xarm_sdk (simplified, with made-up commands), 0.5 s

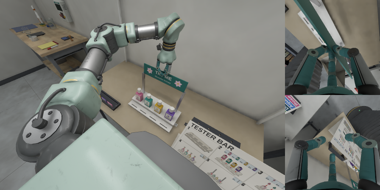R 335 -460 1217, 0 0 -100, -34 94 0, 61, tips 0 -28 147, 38 22 146, -38 22 147. L 541 250 1142, 2 0 -100, 100 0 2, 0, tips 0 8 146, 5 -5 146, -5 -5 146. Base. Head 38 50. Camera 86 47 1516, 50 40 -76, 62 -78 0
right.set_servo_cartesian([335.2, -459.6, 1216.7, -180.0, -0.3, -160.0])
right.set_gripper_position(363)
right.move_thumb(0.0, -28.1, 146.7)
right.move_index(37.7, 22.0, 146.4)
right.move_middle(-37.6, 21.7, 147.0)
left.set_servo_cartesian([541.0, 249.7, 1142.5, 178.9, -0.1, 90.0])
left.set_gripper_position(0)
left.move_thumb(0.0, 8.5, 146.4)
left.move_index(5.1, -5.1, 145.6)
left.move_middle(-4.9, -5.1, 145.8)
base.move(0.0, 0.0, 0.0)
head.move(38.5, 49.7)

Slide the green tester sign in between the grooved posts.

right.set_servo_cartesian([335.1, -459.8, 1216.7, -179.9, -0.3, -160.0])
right.move_middle(-37.5, 21.5, 147.0)
left.set_servo_cartesian([540.6, 250.0, 1126.6, 178.9, -0.1, 90.0])
left.set_gripper_position(193)
left.move_thumb(0.0, -18.0, 128.2)
left.move_index(-23.8, 13.9, 117.7)
left.move_middle(24.6, 13.8, 117.1)
base.move(0.1, 0.0, 0.0)
head.move(38.4, 49.7)
